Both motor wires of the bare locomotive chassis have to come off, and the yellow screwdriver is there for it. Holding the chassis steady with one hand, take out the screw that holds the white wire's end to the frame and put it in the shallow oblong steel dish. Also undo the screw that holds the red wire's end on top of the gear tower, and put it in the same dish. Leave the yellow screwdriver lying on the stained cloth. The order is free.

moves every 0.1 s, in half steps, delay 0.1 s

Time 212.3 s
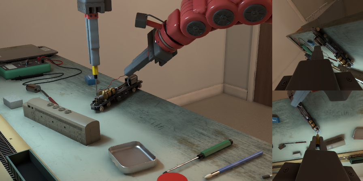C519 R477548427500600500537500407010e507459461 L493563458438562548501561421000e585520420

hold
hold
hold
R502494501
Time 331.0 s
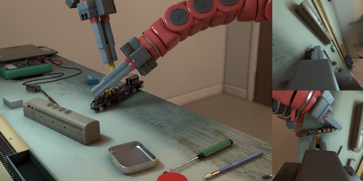C519 R484553448521597487428506430010e501456482 L475565425422557473439422511000e579519444

hold
R502494501
R502492501
hold
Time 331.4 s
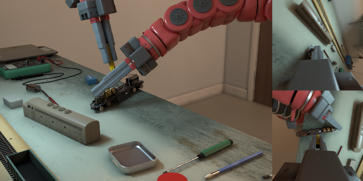C519 R484553448521597487428506430010e501456482 L475565425422557473439422511000e579519444

hold
R501498498
R502500497
hold
R504498498
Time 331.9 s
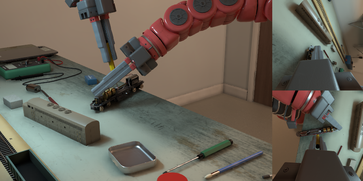C519 R484552448521597487428506430010e501456482 L475565425422557473439422511000e579519444

hold
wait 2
R506498499
R506500499
hold
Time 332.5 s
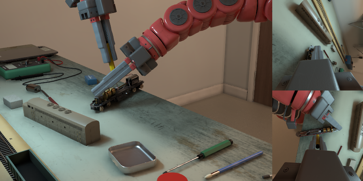C519 R484553448521597487428506430010e501455482 L475565425422557473439422511000e579519444

R503500500
hold
hold
hold
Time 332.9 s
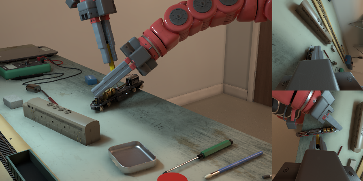C519 R484553448521597487428506430010e501456482 L475565425422557473439422511000e579519444

hold
R503496500
R503494500
hold
R500492500
hold
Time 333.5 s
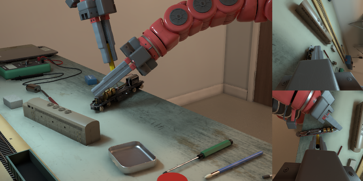C519 R484553448521597487428506430010e501456482 L475565425422557473439422511000e579519444

hold
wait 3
R501498498
hold
hold
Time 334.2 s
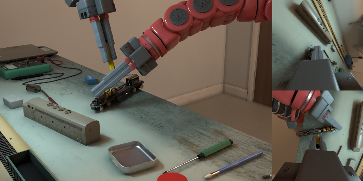C519 R484552448521597487428506430010e501455482 L475565425422557473439422511000e579519444

R501496498
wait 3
R503498500
R506500499
hold
R506500499
R503500500
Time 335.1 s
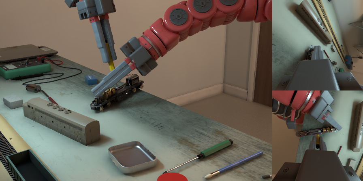C519 R484552448521597487428506430010e501456482 L475565425422557473439422511000e579519444

R503500500
R504500498
R504500498
hold
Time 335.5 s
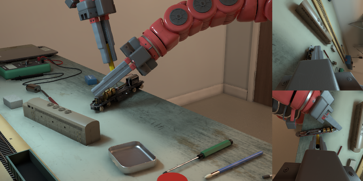C519 R484553448521597487428506430010e501456482 L475565425422557473439422511000e579519444

hold
hold
R503500500496484502500
R503498500493468505500
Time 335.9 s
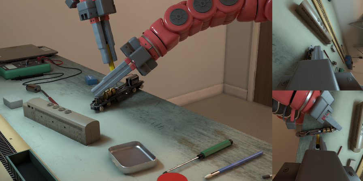C519 R484553448521597487428506430010e501456482 L475565425422557473439422511000e579519444

R503500500491458505500
R503500500489454507500
R503498500489452507500e499510502
R503500500489454507500e497502498
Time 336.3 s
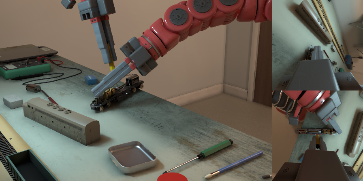C519 R484553448521597487443501418010e502458483 L475565425422557473439422511000e579519444

R501500498492466504500
hold
hold
hold
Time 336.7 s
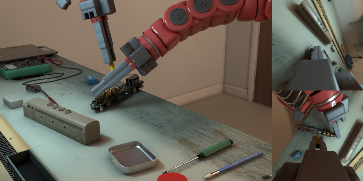C519 R484553448522597487461496408010e501458483 L475565425422557473439422511000e578519443

hold
R503498500
R503496500
R500494500
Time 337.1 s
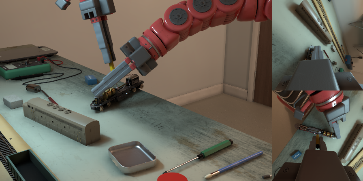C519 R484553448522597487462496407010e501458483 L475565425422557473439422511000e578519443

R500492500
hold
R502496501
hold
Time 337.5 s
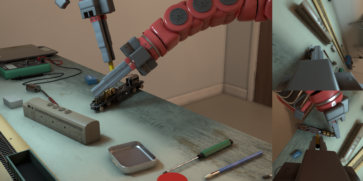C519 R483552448521597487462496408010e501457483 L475565425422557473439422511000e578519443

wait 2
R504496501503514500500
R504496501507528498500
R504496501510538497500
R501496498511542496500e495480481
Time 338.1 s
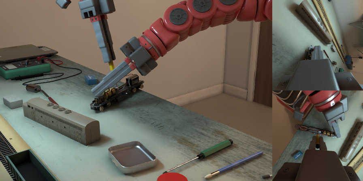C519 R484552448521597487457497410010e501457483 L475565425422557473439422511000e578519443

R501494498511544496500
R504494498511542496500
R506496499508530496500
hold
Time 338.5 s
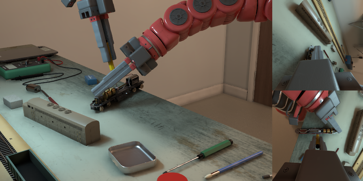C519 R484552448521597487436503423010e501454480 L475565425422557473439422511000e579519444

R500496500
hold
hold
R501498498
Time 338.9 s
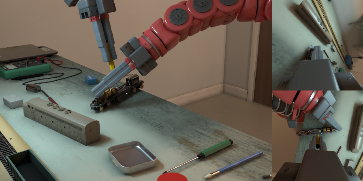C519 R484552448521597488431505428010e501453479 L475565425422557473439422511000e579519444

R502500497
hold
R504500498
R504500498
hold
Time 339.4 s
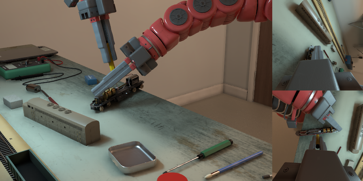C519 R484552448521597488431505427010e501453479 L475565425422557473439422511000e579519444

R503500500
hold
hold
hold
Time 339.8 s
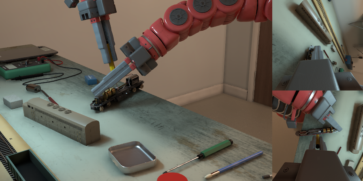C519 R484553448520597488431505428010e501453479 L475565425422557473439422511000e579519444

hold
hold
hold
R503500500
hold
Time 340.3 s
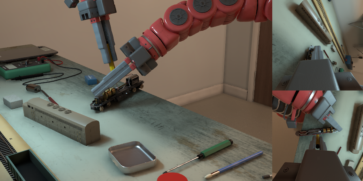C519 R484553448521597488431505428010e501453479 L475565425422557473439422511000e579519444

hold
hold
R503502500
hold
hold
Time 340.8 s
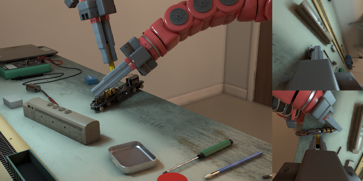C519 R484553448521597488431505428010e501454479 L475565425422557473439422511000e578519443

hold
R504502498498486503500
R503502500493470505500
R504502498492458507500
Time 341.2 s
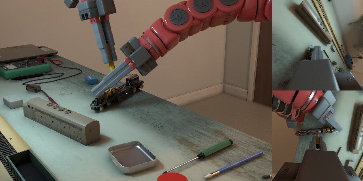C519 R484553448521597488432505427010e501454479 L475565425422557473439422511000e578519443

R504502501489454507500
R507502501489452507500
R507502501489454507500
R507502501493466505500
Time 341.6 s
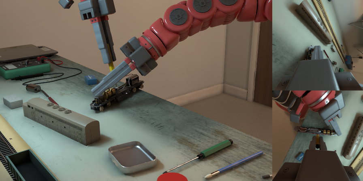C519 R484553448520597487452498412010e502456481 L475565425422557473439422511000e579519444

hold
R506502499
hold
hold
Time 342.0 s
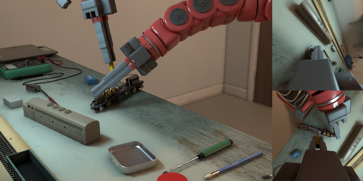C519 R484553448519597487465495407010e502457483 L475565425422557473439422511000e578519443

R506498499
R504496501
R504494501
R502492501
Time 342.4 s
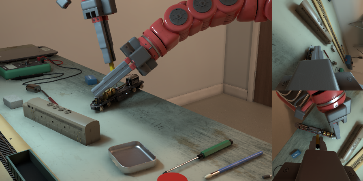C519 R484553448519597487465495406010e502457483 L475565425422557473439422511000e579519444

hold
hold
hold
hold
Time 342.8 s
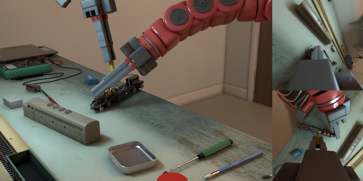C519 R484552448520597487465495406010e502456483 L475565425422557473439422511000e579519444

R500498500497500495500
R496500502495500491500
R498500503
hold
hold
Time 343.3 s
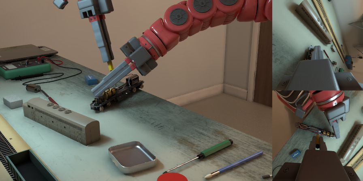C519 R483552449523596485465494406010e500458484 L475565425422557473439422511000e579519444

hold
hold
R503498500508538493500
R503498500518578486500
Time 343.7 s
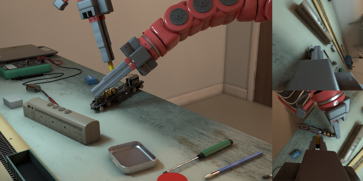C519 R483552449524596485464494407010e500459484 L475565425422557473439422511000e579519444

R504498501526608483500
R503496500530620481500e487472475
R498494499532622482500e490480480
R503496500533624480500e494488485
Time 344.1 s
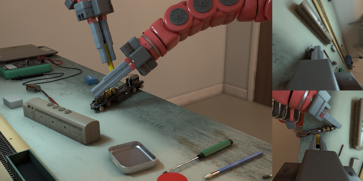C519 R483553449524596484419511442010e499455482 L475565425422557473439422511000e579519444

R504496498533624480500
R503496500529614482500
R503496500517564491500
R504496498502504501500
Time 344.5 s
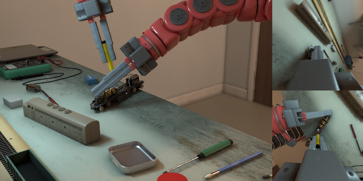C519 R483553449524596485404526507010e497452479 L475565425422557473439422511000e579519443

R503496500489458507500
R504498501484438510500
R501498498481432511500
R500498500481430511500
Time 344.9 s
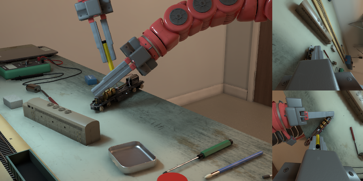C519 R483552449524596485403522487010e498453479 L475565425422557473439422511000e578519444

R501496498481428511500
R503498500481428511500
R502498501481430511500
R500496500481434511500
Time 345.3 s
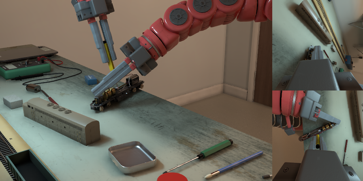C519 R483552449524596485415513448010e499457483 L475565425422557473439422511000e579519443

R503498500487452507500
hold
hold
hold
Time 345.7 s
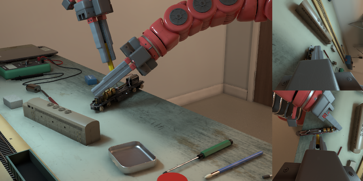C519 R483552449525596485431506428010e500460485 L475565425422557473439422511000e579519443

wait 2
R504498498
R507500498
hold
R504500498
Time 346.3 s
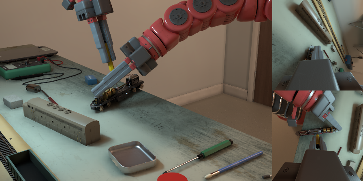C519 R483553449524596485431506428010e500460485 L475565425422557473439422511000e579519443

hold
R504500498
R504500498
hold
R503502500
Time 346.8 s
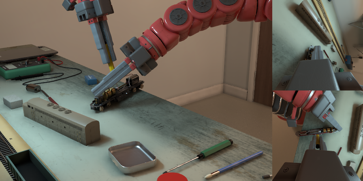C519 R483553449524596484431506428010e500460485 L475565425422557473439422511000e579519443

hold
hold
hold
R504500498496478505500
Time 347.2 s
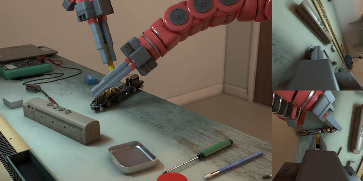C519 R483553449525596484431506428010e500460485 L475565425422557473439422511000e578519443

R502500497491454508500
R504500498486436512500
R504502498484434510500
R506500502487452507500
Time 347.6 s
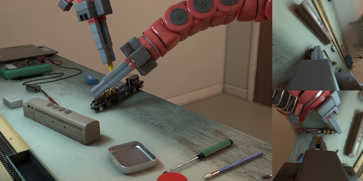C519 R483553448524596485446500416010e501462485 L475565425422557473439422511000e579519443

hold
hold
R506500499500496500500
hold
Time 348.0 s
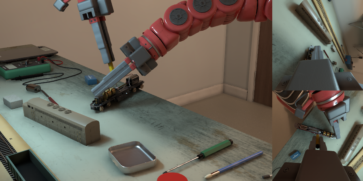C519 R483553448524596484464493407010e502463486 L475565425422557473439422511000e578519443

hold
hold
R504496501
R502494501
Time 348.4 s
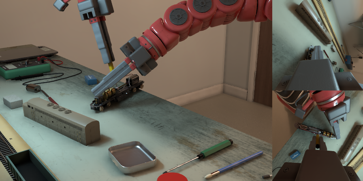C519 R483553448524596485465494406010e502463486 L475565425422557473439422511000e578519443

hold
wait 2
R502496501
hold
hold
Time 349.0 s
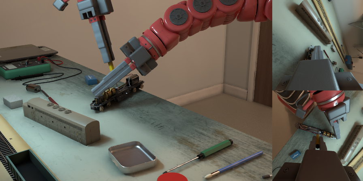C519 R483553449524596485465494406010e502463486 L475565425422557473439422511000e579519443

hold
R504494495503500505500
R507492495507500511500e508472483 Le497502498
R507494498e510472485
hold
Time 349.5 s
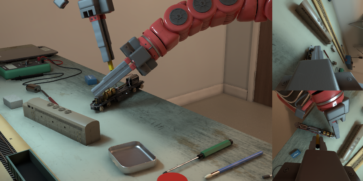C519 R483552448521597487465495406010e502461485 L475565425422557473439422511000e579519443

hold
hold
hold
R503496500509542495500
R503496500517586491500
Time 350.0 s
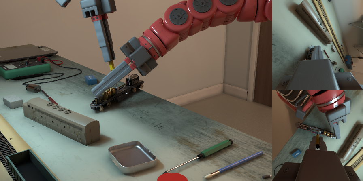C519 R484552448520597488465495406010e503459484 L475565425422557473439422511000e579519443

R504498501524620486500
R506498499528632484500
R503498500528636484500e487462462
R501496498528636484500
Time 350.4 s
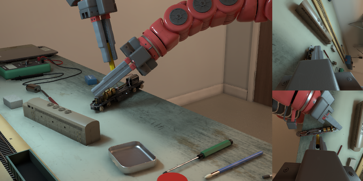C519 R484552449520597488422508438010e502455482 L475565425422557473439422511000e579519443

R503496500528638484500e488468460
R503494500528638484500e494480475
R503494500528638484500e497492488
R503496500528636484500e498500496
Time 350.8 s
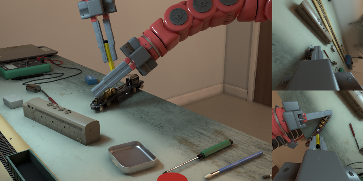C519 R484552448519597488403521512010e501450476 L475565425422557473439422511000e579519443

R503498502526636483500e496502499
R504498501526636483500e496504499
R503498500526638483500e497502500
R502496497529638482500e498502499
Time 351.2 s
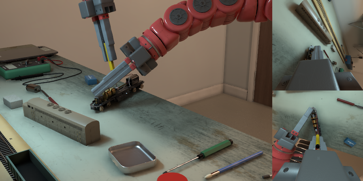C519 R484552449519597488442521579010e501449476 L475565425422557473439422511000e579519443

R502496497529638482500e499504502
R504496498528638484500e500504500
R503498500526638483500e497500500
R502498501525630484500e498502503
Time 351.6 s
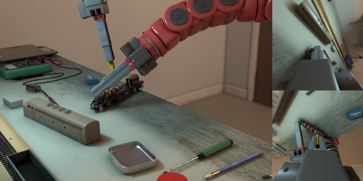C519 R484552448520597488516509598010e501450476 L475565425422557473439422511000e579519443

R501498498519594489500
R501498498511554493500
R503496500504522498500
Re499504504
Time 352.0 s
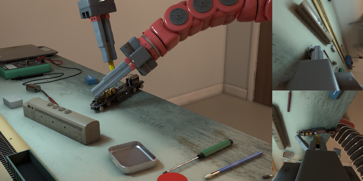C519 R484552448520597488568495573010e500449475 L475565425422557473439422511000e579519443

hold
hold
hold
hold
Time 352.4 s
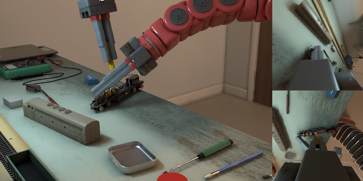C519 R484552448519597488570495571010e501450476 L475565425422557473439422511000e579519443

Re499508504
R503498500e500520516
Re505528527
Re505530529
